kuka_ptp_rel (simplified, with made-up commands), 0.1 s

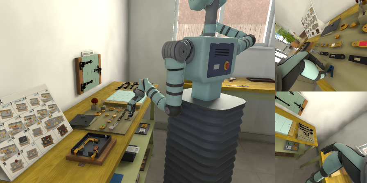R joints -13 98 42 114 122 -94 55, 366 -425 415, 0 0 -100, 100 0 0, 81, tips 13 -10 103, 18 89 104, 3 90 105. L joints -4 -5 -7 115 21 -161 161, 281 298 25, -2 7 -100, 25 -97 -7, 0, tips 13 -30 104, 14 -48 105, 5 -36 62. Torso joints 390. Base. Camera -632 953 478, 77 -59 -27, -60 -80 2

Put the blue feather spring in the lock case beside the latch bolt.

L: PTP_REL {A1 -0.07, A2 0.65, A3 -0.35, A4 -0.74, A5 0.28, A6 0.76, A7 0.45}
L: GRIP(0.3)
